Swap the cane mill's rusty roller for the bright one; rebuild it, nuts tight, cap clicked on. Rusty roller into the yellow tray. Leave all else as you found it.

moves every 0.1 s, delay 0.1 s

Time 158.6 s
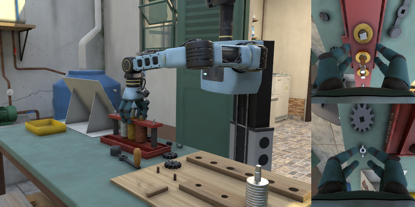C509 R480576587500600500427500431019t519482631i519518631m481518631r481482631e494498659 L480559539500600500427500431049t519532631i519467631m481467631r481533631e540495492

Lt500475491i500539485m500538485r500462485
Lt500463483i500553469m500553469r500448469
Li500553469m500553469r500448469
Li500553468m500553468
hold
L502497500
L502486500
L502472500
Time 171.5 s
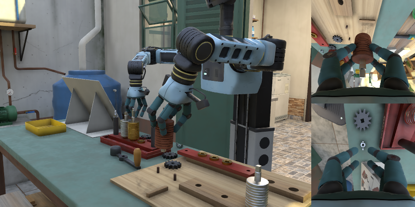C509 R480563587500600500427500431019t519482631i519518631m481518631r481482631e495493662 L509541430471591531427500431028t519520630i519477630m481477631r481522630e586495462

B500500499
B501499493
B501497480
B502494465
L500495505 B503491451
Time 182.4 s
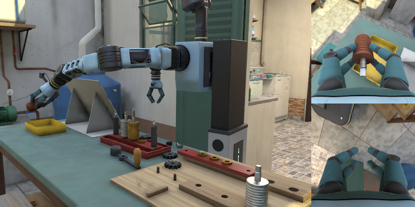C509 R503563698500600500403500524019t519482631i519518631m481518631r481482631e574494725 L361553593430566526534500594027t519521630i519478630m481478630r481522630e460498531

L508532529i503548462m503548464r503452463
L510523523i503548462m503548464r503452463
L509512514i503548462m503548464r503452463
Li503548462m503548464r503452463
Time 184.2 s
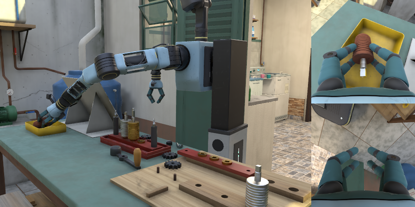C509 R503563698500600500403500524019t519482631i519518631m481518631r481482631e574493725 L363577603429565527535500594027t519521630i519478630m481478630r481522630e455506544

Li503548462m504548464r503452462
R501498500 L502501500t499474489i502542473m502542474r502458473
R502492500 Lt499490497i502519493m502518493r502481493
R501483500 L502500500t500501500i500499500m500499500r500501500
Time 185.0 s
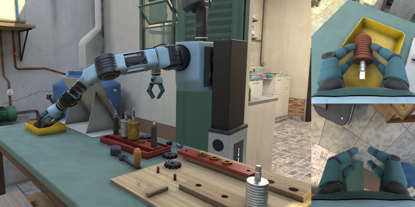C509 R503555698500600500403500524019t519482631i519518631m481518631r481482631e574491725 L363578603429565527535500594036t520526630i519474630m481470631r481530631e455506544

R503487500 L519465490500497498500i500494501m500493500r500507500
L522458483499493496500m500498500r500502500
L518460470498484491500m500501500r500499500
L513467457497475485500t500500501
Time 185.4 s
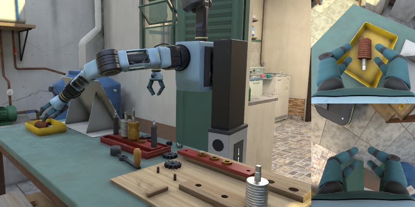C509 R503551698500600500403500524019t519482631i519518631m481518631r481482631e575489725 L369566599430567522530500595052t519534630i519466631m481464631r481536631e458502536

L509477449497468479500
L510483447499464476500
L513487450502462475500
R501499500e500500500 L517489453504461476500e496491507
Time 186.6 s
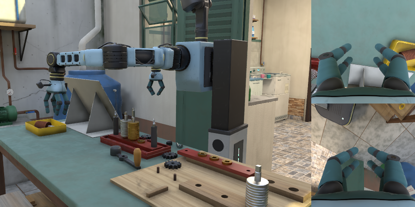C509 R503551698500600500403500524019t519482631i519518631m481518631r481482631e575488725 L396554557495600496419499559052t519534631i519466631m481465631r481535631e466496524

L518499499
L509499500502497498500
hold
L502499500
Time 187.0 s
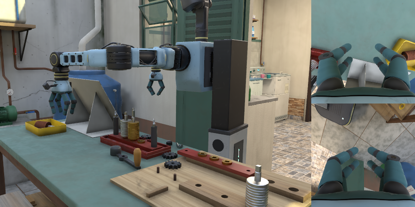C509 R503551698500600500403500524019t519482631i519518631m481518631r481482631e575488725 L402554556499600500415500552052t519534631i519466631m481465631r481535631e470497519

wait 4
L501500500
hold
hold
hold
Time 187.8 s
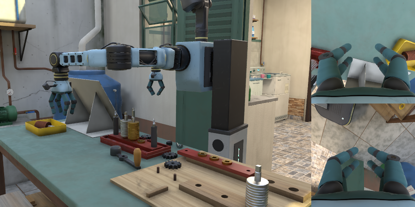C509 R503551698500600500403500524019t519482631i519518631m481518631r481482631e575488725 L402554556500600500415500552052t519534631i519466631m481465631r481535631e470497519

hold
B498499507
B495497519
B491494535
B488492548
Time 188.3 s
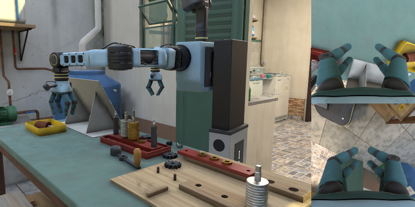C509 R502551696500600500402500522019t519482631i519518631m481518631r481482631e573488725 L404554552500600500414500550052t519534631i519466631m481465631r481535631e473497517

B485490560
B483489568
B481488573
B481487574
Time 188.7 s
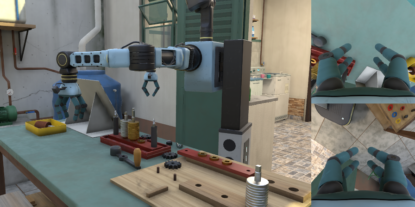C509 R494551683500600500400500505019t519482631i519518631m481518631r481482631e560488723 L422554525500600500406500535052t519534631i519466631m481465631r481535631e496497501

B481487573
B483488568
B485490560
B488492549
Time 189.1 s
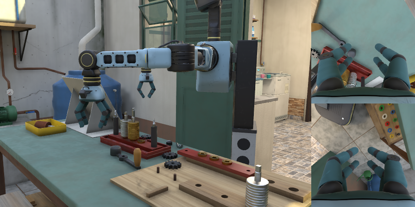C509 R489551665500600500401500484019t519482631i519518631m481518631r481482631e544488718 L452554495500600500401500514052t519534631i519466631m481465631r481535631e528497487

B491495536
B495497521
B498499510
B499502511
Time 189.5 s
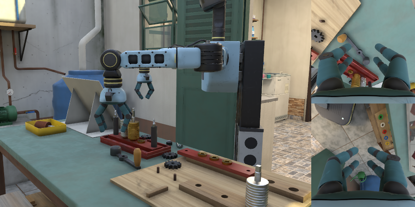C509 R487551655500600500404500473019t519482631i519518631m481518631r481482631e535488714 L469554482500600500400500503052t519534631i519466631m481465631r481535631e546497483

B498505524
B497507540
B496509553
B496511563
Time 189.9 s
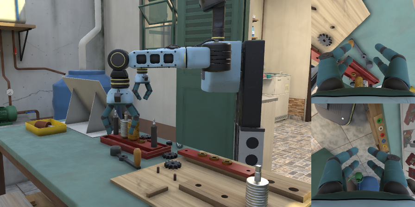C509 R484551647500600500406500466019t519482631i519518631m481518631r481482631e529488708 L478554473500600500400500496052t519534631i519466631m481465631r481535631e555497479

B495512570
B495512574
B495512575
B495512572
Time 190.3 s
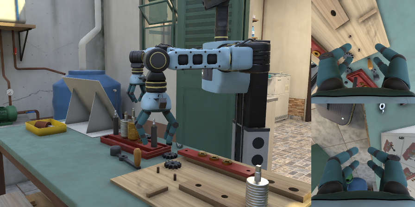C509 R479551619500600500414500448019t519482631i519518631m481518631r481482631e511488688 L508554447500600500403500477052t519534631i519466631m481465631r481535631e582497469

B495511565
B496510555
B497508544
B498505531
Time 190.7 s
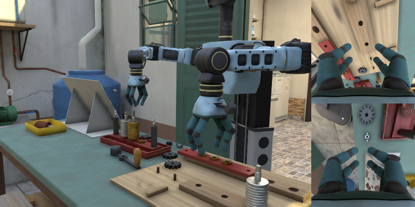C509 R480551592500600500426500433019t519482631i519518631m481518631r481482631e498488666 L542554429500600500409500458052t519534631i519466631m481465631r481535631e610497464

B499502515
hold
hold
hold
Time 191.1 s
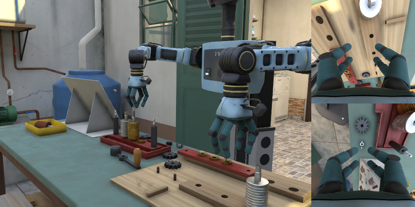C509 R481551584500600500430500429019t519482631i519518631m481518631r481482631e494488659 L552554425500600500412500453052t519534631i519466631m481465631r481535631e618497464

hold
hold
hold
hold
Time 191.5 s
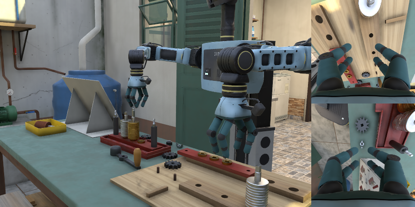C509 R481551584500600500430500429019t519482631i519518631m481518631r481482631e494488659 L552554425500600500412500453052t519534631i519466631m481465631r481535631e618497464

hold
L504497492
L509496481
L514494467500501500500
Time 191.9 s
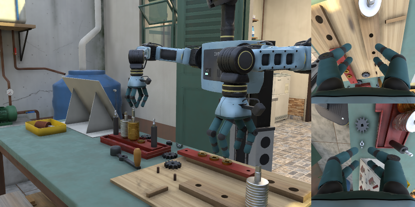C509 R481551584500600500430500429019t519482631i519518631m481518631r481482631e494488660 L552554425500600500412500453052t519534631i519466631m481465631r481535631e618497464

L517494459500502500500
L518495457499502500500
L517498460
L514503468499501500500
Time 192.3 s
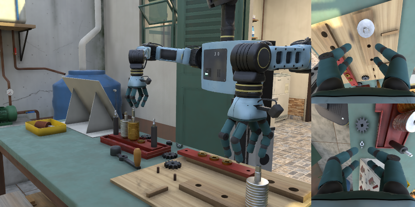C509 R481551584500600500430500429019t519482631i519518631m481518631r481482631e494488659 L557552411500600501411500455052t519534631i519466631m481465631r481535631e613496463

L510506477499501500500
L506505488
hold
L501500500
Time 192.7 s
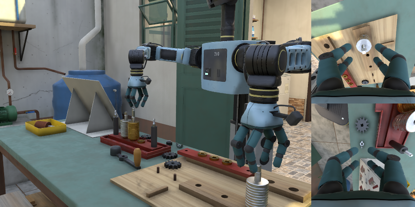C509 R481551584500600500430500429019t519482631i519518631m481518631r481482631e495488660 L561554401500600501410500456052t519534631i519466631m481465631r481535631e607497462

hold
hold
L500509502499501500500
L499520502
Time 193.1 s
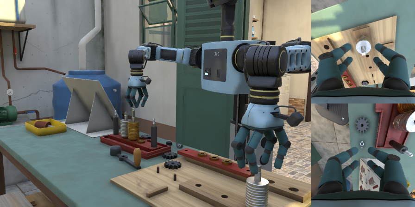C509 R481551584500600500430500429019t519482631i519518631m481518631r481482631e495488660 L561555401500600500410500456052t519534631i519466631m481465631r481535631e607497462

L499528502500501499500
L500528501500501500500
L500524502
L501518502
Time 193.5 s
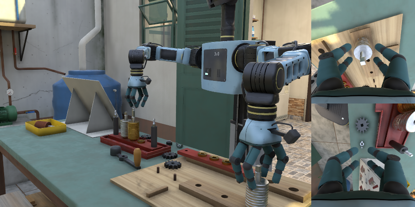C509 R481551584500600500430500429019t519482631i519518631m481518631r481482631e494488660 L560564401500600500410500457052t519534631i519466631m481465631r481535631e606498462

L501510502
hold
hold
hold
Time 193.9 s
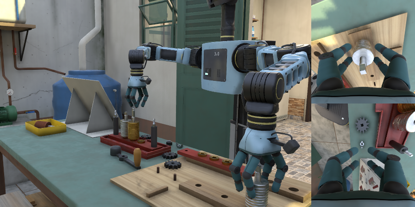C509 R481551584500600500430500429019t519482631i519518631m481518631r481482631e495488660 L560568401500600500410500457052t519534631i519466631m481465631r481535631e605500462

L501500501t500495500i500505500m500505500r500495500
hold
Lt500495500i500505500m500505500r500495500
L500499502t500494500i500505500m500505500r500495500
Lt500494500i500505500m500505500r500495500
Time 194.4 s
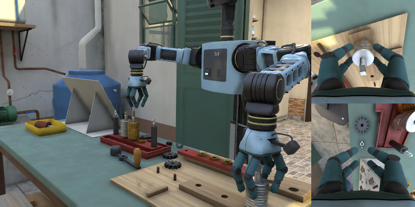C509 R481551584500600500430500429019t519482631i519518631m481518631r481482631e495488660 L561569401500600500410500457042t519529632i519471631m481470631r481530631e605500462

Lt500494500i500505500m500505500r500495500
Lt500494500i500505500m500505500r500495500
Lt500494500i500505500m500501500r500495500
Lt500493498i500510498m500510498r500490498
Lt500479490i500531486m500532486r500469486
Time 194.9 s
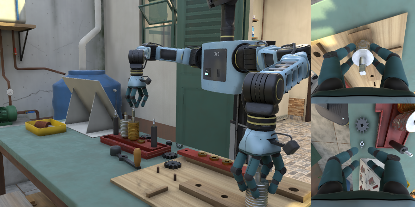C509 R481551584500600500430500429019t519482631i519518631m481518631r481482631e495488660 L560569401500600500410500457030t519522632i519476631m481474631r481525631e605500462

Lt500468481i500546469m500548470r500454470
L501496502t499466479i500549463m500551463r500451463
L501483502
L501466503t498469481
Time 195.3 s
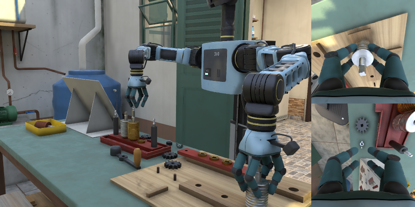C509 R481551584500600500430500429019t519482631i519518631m481518631r481482631e495488660 L560569401500600500410500457022t520517629i519479630m481477631r481522630e606500462

L500447503m500549465
L498436505
L490430511500499500500
L479435519500498500500
